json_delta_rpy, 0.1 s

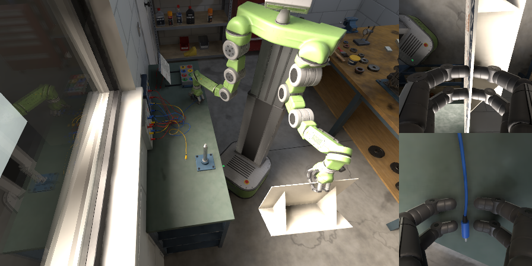R 54 -518 -3, 0 0 -100, -10 -100 0, 22, tips 18 -19 130, 18 19 130, -18 19 130, -18 -20 130. L 365 493 280, 0 1 -100, 70 72 1, 0, tips 18 13 129, 18 -2 128, -18 -2 129, -18 13 129. Base. Camera 1071 375 1250, -48 -41 -78, -64 77 -1

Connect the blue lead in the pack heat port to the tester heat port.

{"right": {"position": {"x": -0.2, "y": -0.4, "z": -0.4}, "grip": 0.10, "thumb": {"thumb_x": 0.0, "thumb_y": 1.0, "thumb_z": 0.0}, "index": {"index_x": 0.0, "index_y": -1.0, "index_z": 0.0}, "middle": {"middle_x": 0.0, "middle_y": -1.0, "middle_z": 0.0}}}
